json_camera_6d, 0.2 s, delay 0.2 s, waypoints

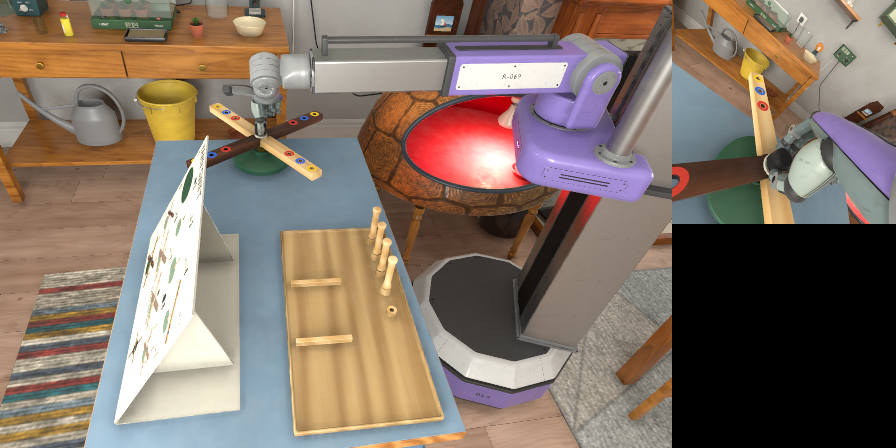R -201 -258 1196, -9 75 66, -11 -67 74, 24, tips 15 28 121, 24 68 122, 6 67 122, -8 28 65, -17 31 57. Camera 730, 8 -74 -67
{"arm": {"position": [-0.201, -0.258, 1.196], "rotation": [-0.989, 0.010, -0.145, -0.115, -0.666, 0.737], "gripper": 0.024, "thumb": [0.015, 0.028, 0.121], "index": [0.024, 0.068, 0.122], "middle": [0.006, 0.067, 0.122], "ring": [-0.008, 0.028, 0.065], "little": [-0.017, 0.031, 0.057]}}

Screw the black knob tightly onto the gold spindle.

{"arm": {"position": [-0.201, -0.259, 1.196], "rotation": [-0.988, -0.147, 0.042, 0.129, -0.658, 0.742], "gripper": 0.025, "thumb": [0.015, 0.027, 0.121], "index": [0.024, 0.068, 0.122], "middle": [0.006, 0.067, 0.122], "ring": [-0.008, 0.028, 0.065], "little": [-0.017, 0.030, 0.058]}}
